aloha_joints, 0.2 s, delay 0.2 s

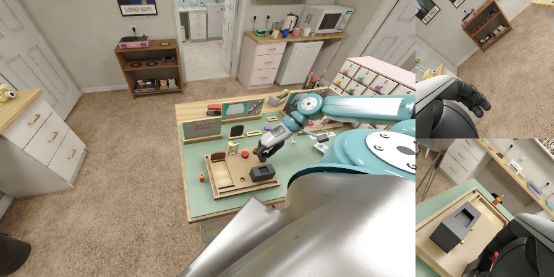R joints 90 118 -111 117 123 -53 -83, 235 -446 63, 0 2 -100, 49 87 2, 6, tips 15 33 124, 15 62 125, 7 44 63. L joints 114 85 -104 133 74 -58 33, 418 299 196, 0 -1 -100, -94 35 -1, 60, tips 15 -9 125, 24 -84 125, 7 -84 125. Torso joints 316. Base. Head -42 47. Camera 124 -53 531, 51 -46 -73, -67 -74 0
[1.987, 1.484, -1.821, 2.321, 1.292, -1.014, 0.573, 0.62, 0.015, -0.009, 0.125, 0.024, -0.084, 0.125, 0.007, -0.084, 0.125, 1.573, 2.057, -1.930, 2.035, 2.142, -0.917, -1.446, 0.06, 0.015, 0.033, 0.124, 0.015, 0.062, 0.125, 0.007, 0.044, 0.063, 0.316, 0.000, 0.000, 0.000, -0.735, 0.822]

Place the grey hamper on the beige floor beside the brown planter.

[1.987, 1.484, -1.821, 2.321, 1.292, -1.014, 0.573, 0.62, 0.015, -0.010, 0.125, 0.024, -0.084, 0.125, 0.007, -0.083, 0.125, 1.573, 2.053, -1.942, 2.031, 2.142, -0.907, -1.452, 0.00, 0.016, 0.044, 0.120, 0.017, 0.052, 0.121, 0.007, 0.044, 0.063, 0.316, 0.000, 0.000, 0.000, -0.736, 0.822]
